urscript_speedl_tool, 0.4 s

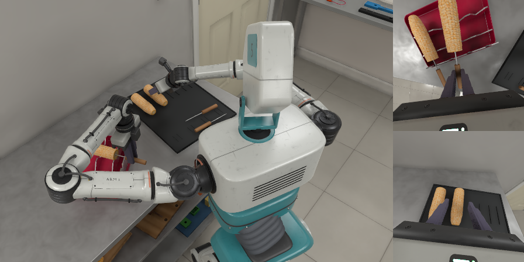R -188 1046 1225, -46 71 53, 75 0 66, 61. L -248 1023 815, 0 100 0, 31 0 95, 15. Base. Camera 1134, -1 73 68, 100 2 0

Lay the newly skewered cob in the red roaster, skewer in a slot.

speedl(in_tool([0.000, 0.000, 0.000, 0.00, 0.00, 0.00]), a=5) # right
rq_move(134) # right
speedl(in_tool([-0.013, -0.019, 0.037, 0.00, -0.01, -0.43]), a=5) # left
rq_move(255) # left
set_base([0.000, 0.000, 0.000])
